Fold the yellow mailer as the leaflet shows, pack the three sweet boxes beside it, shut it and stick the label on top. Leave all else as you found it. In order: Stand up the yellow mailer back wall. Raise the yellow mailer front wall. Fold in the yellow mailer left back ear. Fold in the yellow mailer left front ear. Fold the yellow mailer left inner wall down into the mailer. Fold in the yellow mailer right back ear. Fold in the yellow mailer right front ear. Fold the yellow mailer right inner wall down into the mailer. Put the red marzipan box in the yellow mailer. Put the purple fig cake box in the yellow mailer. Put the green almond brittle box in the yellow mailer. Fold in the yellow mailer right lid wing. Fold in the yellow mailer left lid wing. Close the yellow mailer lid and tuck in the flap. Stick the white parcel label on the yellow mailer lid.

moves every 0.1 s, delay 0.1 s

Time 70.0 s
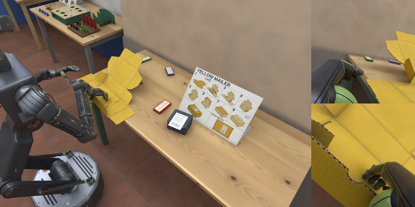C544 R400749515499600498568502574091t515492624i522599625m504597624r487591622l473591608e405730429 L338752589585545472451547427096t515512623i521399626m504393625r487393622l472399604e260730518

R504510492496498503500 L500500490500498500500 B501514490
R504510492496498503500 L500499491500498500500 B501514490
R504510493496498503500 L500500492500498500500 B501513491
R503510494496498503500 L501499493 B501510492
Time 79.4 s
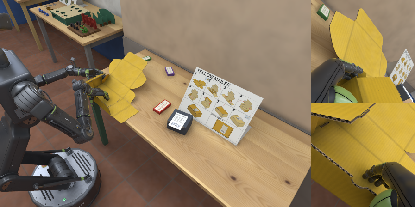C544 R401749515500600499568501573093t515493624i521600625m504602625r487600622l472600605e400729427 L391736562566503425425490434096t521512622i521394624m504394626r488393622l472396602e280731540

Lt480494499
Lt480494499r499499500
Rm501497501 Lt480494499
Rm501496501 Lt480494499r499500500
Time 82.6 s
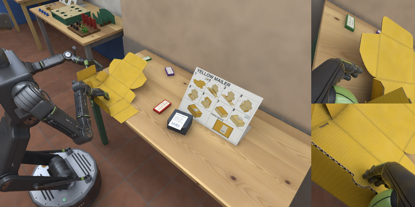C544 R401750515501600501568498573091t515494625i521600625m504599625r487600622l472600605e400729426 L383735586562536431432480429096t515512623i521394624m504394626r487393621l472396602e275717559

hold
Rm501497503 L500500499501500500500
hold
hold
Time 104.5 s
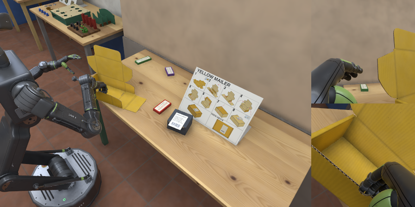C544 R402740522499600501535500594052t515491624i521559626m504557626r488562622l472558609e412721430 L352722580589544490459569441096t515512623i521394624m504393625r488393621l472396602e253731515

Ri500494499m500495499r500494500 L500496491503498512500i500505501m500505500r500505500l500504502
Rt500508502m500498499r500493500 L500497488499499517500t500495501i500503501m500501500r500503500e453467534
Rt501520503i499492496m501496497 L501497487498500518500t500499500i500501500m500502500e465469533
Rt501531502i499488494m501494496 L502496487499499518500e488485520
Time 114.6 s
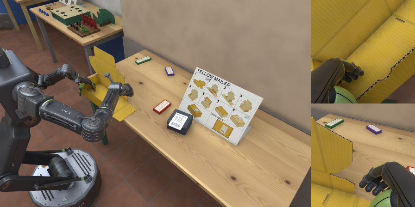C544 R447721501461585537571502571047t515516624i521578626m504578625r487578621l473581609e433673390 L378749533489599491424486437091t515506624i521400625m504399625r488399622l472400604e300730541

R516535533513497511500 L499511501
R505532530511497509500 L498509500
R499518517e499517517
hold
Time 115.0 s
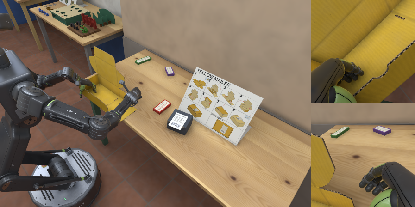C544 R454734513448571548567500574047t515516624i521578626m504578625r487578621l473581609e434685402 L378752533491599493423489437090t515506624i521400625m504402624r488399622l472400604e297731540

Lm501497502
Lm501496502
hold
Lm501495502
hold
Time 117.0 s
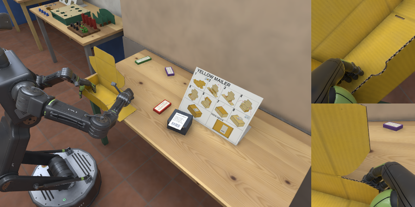C544 R440740517449571547566497575047t515516624i521578626m504578625r487578621l473581609e434687405 L378752533493600494423491436091t515506624i521400625m504400625r488399622l472400604e296731540

R489505486502495496500
R486503490503492494500e497500489
R483502493503491492500i500496499e498499491
R483501493502492492500e497501491
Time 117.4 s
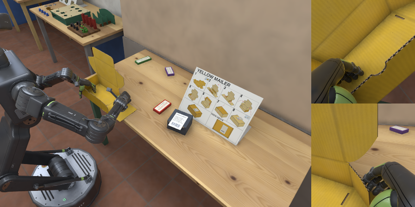C544 R435742511451574546558489580049t515516624i521581626m504578625r487578621l473581609e432688399 L378752533493600494424491436091t515506624i521400625m504400625r488399622l472400604e296731540

R483500497499495493500i500495499e501494496
R484497503496498493500e504490501
R483495506495500493500i500497500 Lm501492501
R482495507494501492500
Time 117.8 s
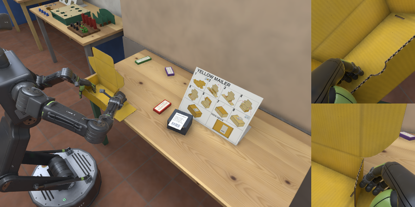C544 R428742510457580541552485584047t515516624i521577625m504578625r487578621l473581609e432685397 L378752533493600494424491436091t515506624i521400625m504400625r488399622l472400604e296731540

R480496511494504492500
R478497518496509492500
R481498522498512494500i501500500
R488498521500512496500
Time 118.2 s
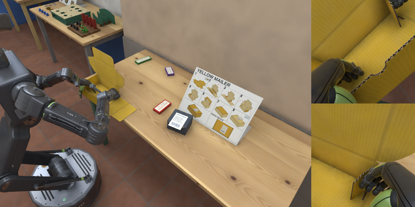C544 R420740515470587538558485580046t515516624i521575625m504578625r487578621l473581609e431692400 L377752533493600494424491436091t515506624i521400625m504400625r488399622l472400604e296731540

R493500518501510497500i501502501 Lm500493502
R494501517501509498500
R496501518503509497500i500502501
R499502520505509495500i500502500
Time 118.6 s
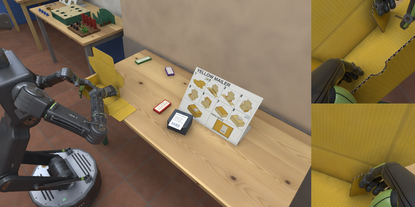C544 R417740523480588544569481570047t515516624i521576626m504578625r487578621l473581609e427702408 L377752533493600494423491436091t515506624i521400625m504400626r488399622l472400604e296731540

R501502519506507495500
R502502515505505495500 Lm501493500
R503502509503503497500 L498510500496500504500
hold
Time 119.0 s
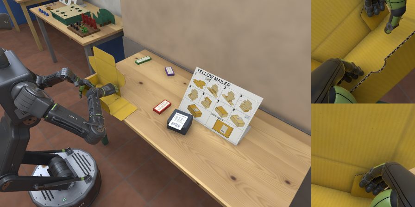C544 R417741530491585552574471561047t515516624i521578626m504576625r487578621l473581609e422711414 L378752533493600494423491436092t515506624i521400625m504398626r488399622l472400604e296731540

R501498497498498501500m500502500 L498510500
R501492487495493503500 Lm500496501
R501488480494490505500m500502500 Lm500497501
R501486478494489506500
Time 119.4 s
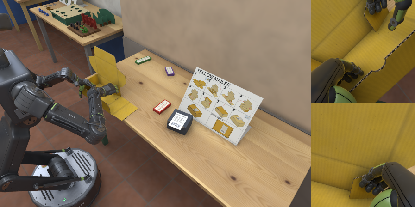C544 R418739526486586548571475566047t515516624i521578626m504578625r487578621l473581609e424708412 L377752533493600494424491436092t515506624i521400625m504398625r488399622l472400604e296731540

R500489484495491505500i500500499
R500494493 Lm501498501
Rm500499500
hold
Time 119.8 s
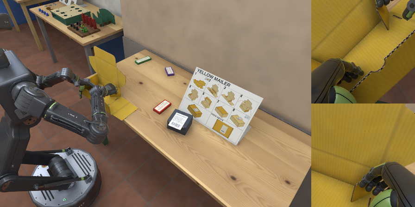C544 R417735520476588541565483574047t515516624i521578625m504578625r487578621l473581609e429699406 L378752533493600494424491436092t515506624i521400625m504398625r488399622l472400604e296731540

Ri500500501 Lm501499502
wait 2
R501501501 Lm501499502
Lm501500502
hold
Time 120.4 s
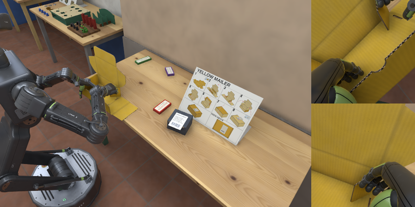C544 R418735520476588542565483574047t515516624i521577626m504578625r487578621l473581609e429699406 L378752533493600494424491436092t515506624i521400625m504398625r488399622l472400604e296731540

hold
R496483487501500504500t500488500i499514500m500512500r500512500l500511500 Lm500500502
R492467472502500507500t500487500i499518499m500513500r500513500l500512499
R491469461502500507500i500512499r500511500 Lm500500502
R491479456501500507500i500502500l500502499
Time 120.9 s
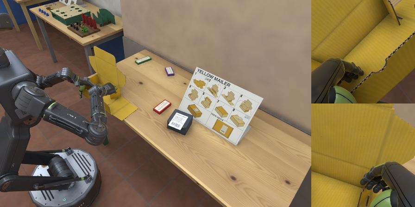C544 R416728514472586543566485573065t515507624i520589626m504586625r487587622l472591609e429694400 L378752533493600494424491436091t515506624i521400625m504399625r488399622l472400604e296731540

R491488452501499508500
R491494451502499508500
R492496449502499508500 Lm501501502
R491500452502499508500
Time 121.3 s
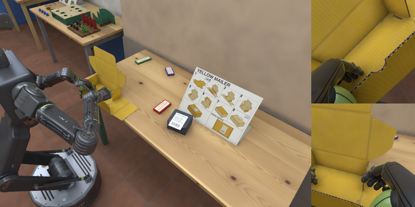C544 R411722490462580545567490573073t515503624i521591626m504590625r487591622l473589609e421674372 L378752533493600494424491436091t515506624i521400625m504399625r488399622l472400604e296731540

R490516467501500508500
R490533483501500508500
R490544497501499508500 Lm501503502
R493546506501499508500
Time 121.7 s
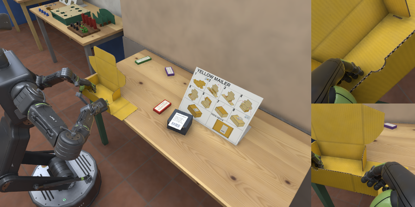C544 R407729478454575547568496573073t515503624i521591626m504590625r487591622l473589609e417668366 L378752533493600494424491436092t515506624i521400625m504398625r488399622l472400604e296731540

R507529515500500504500
R521510520498500499500e513510518
R520501521497500497500 Lm501503501
R511499521497500497500
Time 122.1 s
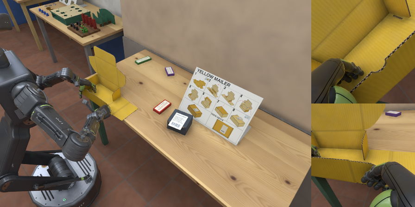C544 R409742483449572547567500574073t515503624i521591626m504590625r487591622l473589609e421677372 L378752533493600494424491436092t515506624i521400625m504399625r488399622l472400604e296731540

R506499520497500497500m500501500
R505498520497500497500 Lm500503502
R500497520496500495500i501502499
R496495519494500493500i501504499
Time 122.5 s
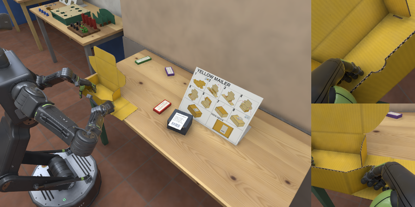C544 R413741491452576544567500574071t515503624i520587626m504590625r487591622l473589609e425681379 L378752533493600494424491436092t515506624i521400625m504399625r488399622l472400604e296731540

R493494519492500492500i502505499 Lm501504503
R491494520492500492500i502505499
R485494520491499493500i501504500
R478494519490498493500i501503500 Lm501504502
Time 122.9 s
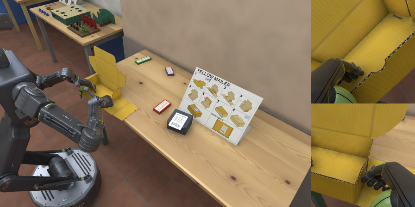C544 R411740498460585535567501574073t515503624i521591625m504591625r487591622l473589609e428687389 L378752533493600494424491436091t515506624i521400625m504399625r488399622l472400604e296731540

R473495514490497495500e508510537
R473496509491497497500i501500500e507506532
R482498504494498498500 Lm500504502
R493499501i500498501
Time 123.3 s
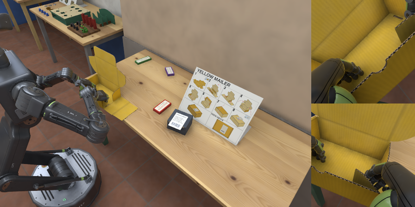C544 R401738504466592521565507576075t515503624i521594625m504591625r487591622l473589609e432692403 L378752533493600494424491436091t515506624i521400625m504400625r488399622l472400604e296731540

Ri500497501
Ri500496501
hold
Ri500497500
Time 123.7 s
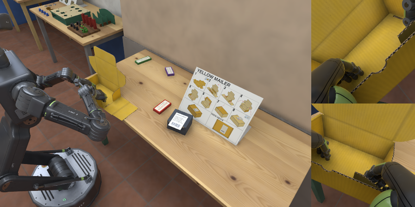C544 R400738504467592519565508576074t515503624i522592626m504591625r487591622l473589609e432692405 L378752533493600494424491436091t515506624i521400625m504400625r488399622l472400604e296731540

R498500500i500497500
R491499498498500501500
R485498496497499503500
R486498495i499498500
